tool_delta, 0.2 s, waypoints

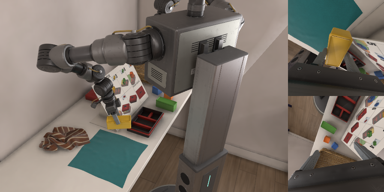R 105 619 1414, 0 100 0, -97 0 -23, 110. L -120 849 1088, 31 95 2, -7 0 100, 55. Base. Camera 977, 1 54 84, 100 -2 0

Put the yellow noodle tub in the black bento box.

R501500500 L440522518510500530494 B500500500
